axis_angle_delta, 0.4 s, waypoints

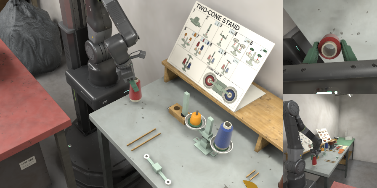R 331 -2 908, 17 29 -94, 86 -51 -1, 48. Base. Camera 1271 -694 1888, -59 46 -66, 61 79 -1

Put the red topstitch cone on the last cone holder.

position: 9.8 1.8 10.4; rotation: -0.03 0.17 -0.99 9.4; gripper: 3.9
base: 0.0 0.0 0.0
